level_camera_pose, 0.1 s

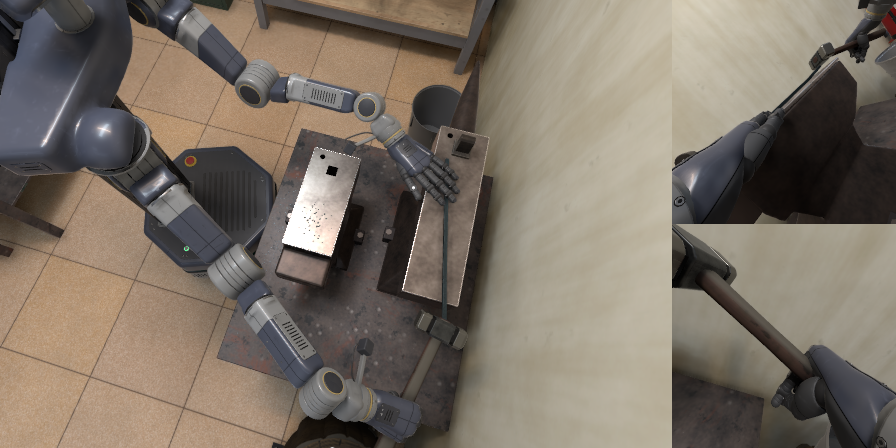R 162 897 -93, 41 91 2, 82 -36 -44, 0, tips 13 49 116, 22 25 112, 6 39 68, -9 35 65, -21 36 66. L 209 882 389, 39 82 -41, -51 56 65, 30, tips 56 -104 75, 27 -143 97, 4 -154 102, -18 -143 98, -40 -123 85. Camera 1646, 0 95 32, 100 0 0
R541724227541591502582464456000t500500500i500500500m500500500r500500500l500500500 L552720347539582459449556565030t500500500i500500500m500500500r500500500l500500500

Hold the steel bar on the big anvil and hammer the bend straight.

R544703230552582522579464450000t505507497i502491493m500500499r499503496l500502494 L551729347532587462445550567015i498500500m502513513r500503503l502509509
